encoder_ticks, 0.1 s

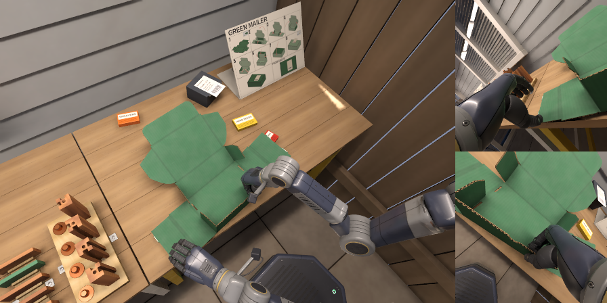R joints -49 31 28 85 -21 -92 15, 471 4 53, -29 -1 -96, 96 5 -29, 0, tips 15 40 125, 21 53 126, 4 53 124, -12 51 122, -27 50 110. L joints 51 -23 -27 114 17 -23 -28, 464 291 82, 55 15 -82, -79 -22 -57, 59, tips 15 -10 124, 22 -83 125, 4 -84 125, -13 -84 121, -28 -86 110. Torso joints 621. Base. Camera 330 335 896, 33 -39 -86, -67 -74 7
1485,2402,2369,3010,1813,996,2218,0,15,40,125,21,53,126,4,53,124,-12,51,122,-27,50,110,2624,1790,1746,3340,2242,1781,1727,59,15,-10,124,22,-83,125,4,-84,125,-13,-84,121,-28,-86,110,621,0,0,2048

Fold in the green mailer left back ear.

1525,2481,2370,2943,1803,926,2185,0,15,67,112,19,36,119,5,49,123,-11,46,119,-27,49,110,2570,1776,1796,3256,2284,1930,1702,59,15,-10,124,22,-84,125,4,-84,125,-13,-84,121,-28,-86,110,621,0,0,2048
